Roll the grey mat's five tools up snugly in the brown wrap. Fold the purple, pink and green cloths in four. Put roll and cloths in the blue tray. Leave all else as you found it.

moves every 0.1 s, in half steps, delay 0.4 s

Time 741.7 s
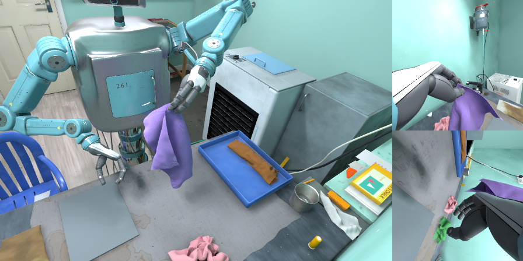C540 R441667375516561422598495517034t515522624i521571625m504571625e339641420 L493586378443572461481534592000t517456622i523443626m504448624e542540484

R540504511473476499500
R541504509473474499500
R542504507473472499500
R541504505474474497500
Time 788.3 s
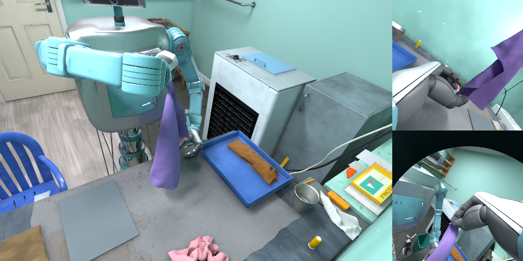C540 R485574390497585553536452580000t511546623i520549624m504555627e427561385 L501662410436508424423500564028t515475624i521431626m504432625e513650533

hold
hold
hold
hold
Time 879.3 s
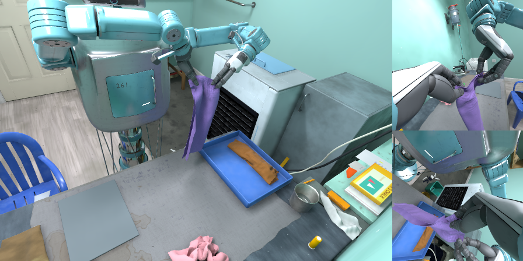C540 R508593432557581486487525596000t515538625i522549625m506548626e421543391 L527593432444582490519524595000t516456622i523445625m504445624e557576530

R535500524508518486500e514498515 L534500537494486499500
R533502523508518486500e514502512 L534500537494486499500
R531500522510518487500e514494520 L533500535494486499500
R532500520510518487500 L531500534494486499500
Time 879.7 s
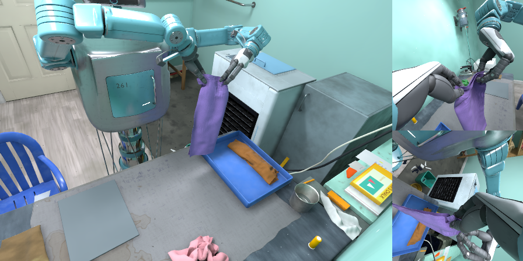C540 R517593438563576483503519598000t515538625i522549625m506549626e424542395 L535593440446582479508529595000t516456622i523444625m504445624e553582540

R532500520508518486500 L529500535495488497500
R531500522508518486500 L529500535495488497500e477526528
R529500521508518486500 L529500535494488499500e477530524
R530500519510518487500 L528500532494488499500
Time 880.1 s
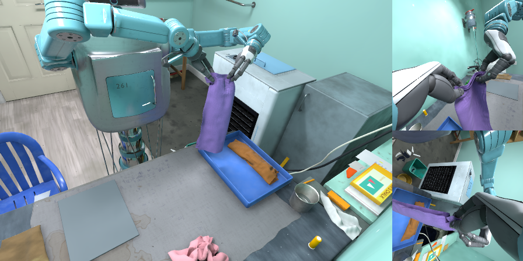C540 R524593443567571479517513598000t515538625i522549625m506549627e427541398 L543592448449581470498534594000t516456622i523444625m504444624e548587549

R529500518510518487500 L526500531497488498500
R525502516507518488500 L523502529497488498500
R519500511506514490500 L519500522497490498500
R515498506505510491500 L514500517m500505498
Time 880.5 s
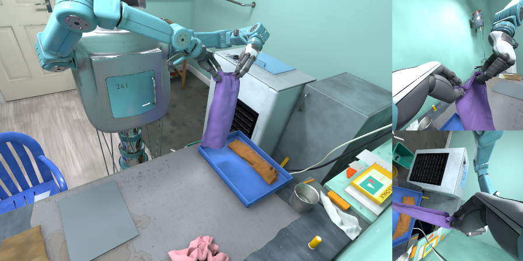C540 R531593447571566474530504595000t515538625i522549625m506550627e430536409 L549592455453580461490538592000t516456622i523444626m504444624e544593555

L509502508498498499500
hold
R500498496 L502500501
hold
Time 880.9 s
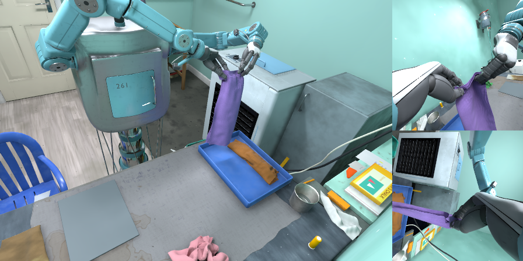C540 R537593451573561470541496591000t515538625i522549625m506551627e432530424 L554592460458579455482542589000t516456622i523444626m504444624e539596559

hold
hold
hold
hold
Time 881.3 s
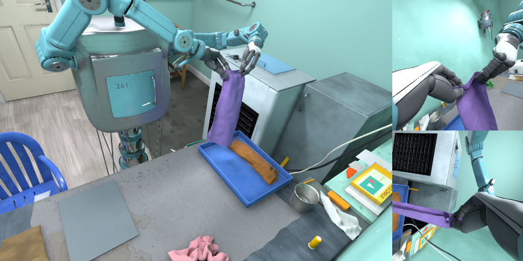C540 R538593452574560469542494590000t515538625i522549625m506551628e433530426 L555592461459578454482543589000t516456622i523444626m504444624e539597559

hold
hold
hold
hold
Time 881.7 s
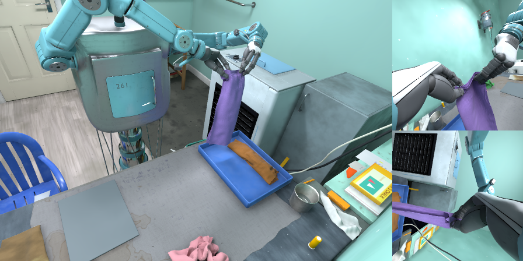C540 R538593452574560469542494590000t515538625i522549625m506551628e433530426 L555592461459578454482543589000t516456622i523444626m504444624e539597559

hold
hold
hold
hold
